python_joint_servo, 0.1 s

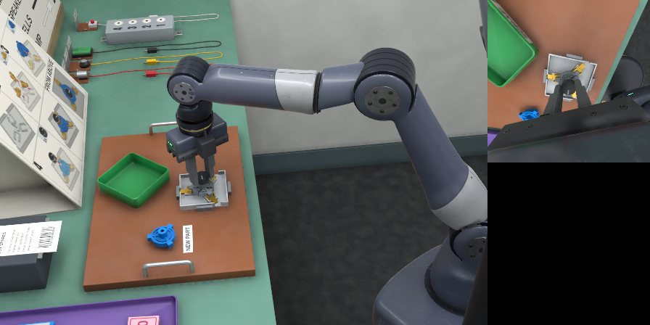R joints -40 39 50 0 91 -136, 478 348 68, 0 0 -100, -7 -100 0, 26. Torso joints 282. Base. Camera -373 848 934, 62 -44 -65, -61 -79 -5
arm.servo_j([-0.692, 0.683, 0.877, 0.001, 1.583, -2.376])
arm.gripper.move(0.026)
torso.move(0.282)
base.move(0.000, 0.000, 0.000)

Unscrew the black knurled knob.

arm.servo_j([-0.692, 0.685, 0.873, -0.001, 1.586, -2.865])
arm.gripper.move(0.036)
